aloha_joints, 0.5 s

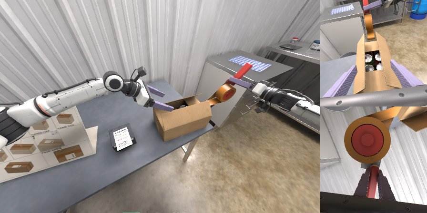R joints 55 64 -67 65 -1 26 -74, 700 -429 1022, 90 42 -15, -30 82 50, 22. L joints 71 36 -75 97 88 -45 -16, 541 -30 999, 27 -74 -62, -94 -34 0, 100. Torso joints 392. Base. Head 0 46. Camera 151 -1 1363, 70 0 -72, 0 -100 0
[1.238, 0.625, -1.305, 1.698, 1.534, -0.785, -0.280, 0.78, 0.964, 1.124, -1.168, 1.143, -0.010, 0.450, -1.290, 0.17, 0.392, 0.000, 0.000, 0.000, -0.001, 0.798]

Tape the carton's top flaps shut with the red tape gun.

[1.237, 0.627, -1.305, 1.700, 1.534, -0.784, -0.279, 0.78, 0.954, 1.125, -1.160, 1.139, -0.003, 0.462, -1.301, 0.00, 0.392, 0.000, 0.000, 0.000, 0.000, 0.798]
